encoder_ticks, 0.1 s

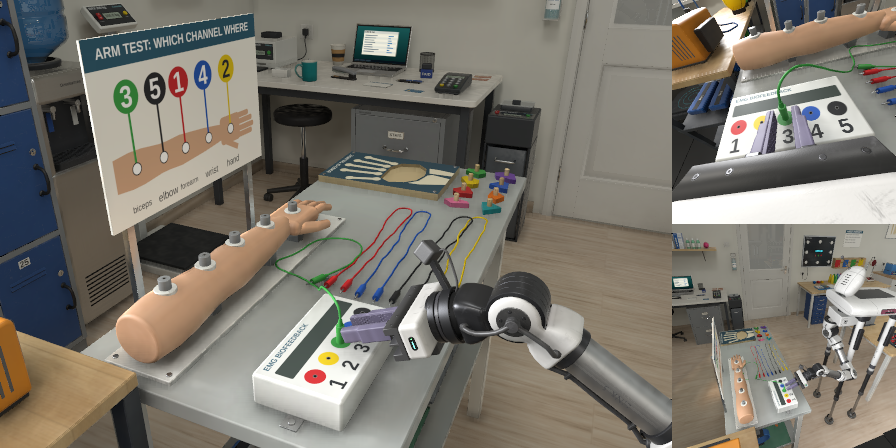R joints -115 47 76 123 123 55 0, 669 350 79, 91 10 -41, 12 -99 1, 22. Torso joints 559. Base. Camera 349 920 540, 48 -77 -42, -85 -53 0
734,2587,2917,3452,3445,2677,2045,22,559,0,0,2048

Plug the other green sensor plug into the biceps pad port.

737,2652,2889,3451,3339,2719,2075,22,559,0,0,2048
